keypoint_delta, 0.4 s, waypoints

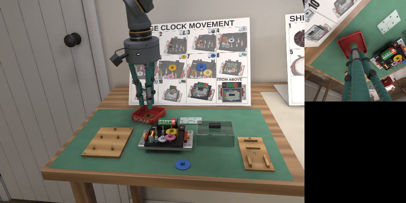R -44 310 695, -1 100 2, 98 1 -19, 22. Base. Camera 1168, -4 41 91, 100 9 0

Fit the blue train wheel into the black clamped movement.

R527468427494497515494500516 B500500500
